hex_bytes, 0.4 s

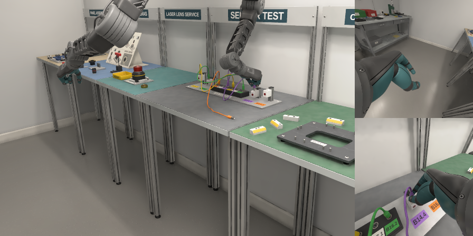R 364 452 1706, 17 82 55, 97 -5 -23, 0, tips 16 37 124, 16 57 127, 7 45 63, -11 44 55. L -468 333 1477, 12 79 60, 99 -4 -15, 15, tips 15 -26 124, 15 -68 125, 7 -44 75, -10 -40 66. Base. Camera 539, -2 34 94, 100 6 0

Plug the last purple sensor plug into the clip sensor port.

7D77E1842800800800FFF80E89079A81D77F799800800800800800800800800800800800800D71800800800800800800800800800800800800800800800
